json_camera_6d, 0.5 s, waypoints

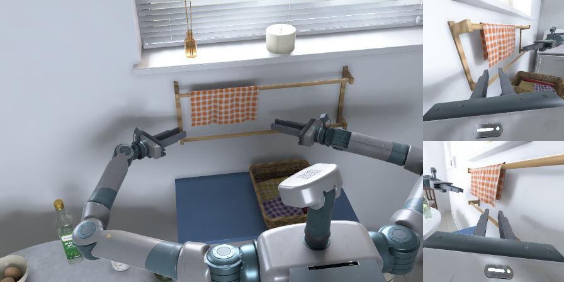R 253 -64 1831, -86 -23 46, 51 -49 70, 27. L -122 -31 1802, 74 -33 59, 67 39 -63, 29. Base. Camera 1364, -5 -81 -58
{"right": {"position": [0.253, -0.064, 1.831], "rotation": [-0.069, -0.839, -0.539, 0.510, -0.494, 0.704], "gripper": 0.027}, "left": {"position": [-0.122, -0.031, 1.802], "rotation": [0.017, -0.861, -0.509, 0.674, 0.386, -0.630], "gripper": 0.029}, "base": [0.000, 0.000, 0.000]}

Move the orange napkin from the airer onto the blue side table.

{"right": {"position": [0.234, -0.077, 1.845], "rotation": [-0.049, -0.811, -0.583, 0.496, -0.526, 0.691], "gripper": 0.027}, "left": {"position": [-0.126, -0.045, 1.817], "rotation": [-0.012, -0.831, -0.557, 0.651, 0.416, -0.635], "gripper": 0.029}, "base": [0.000, 0.000, 0.000]}
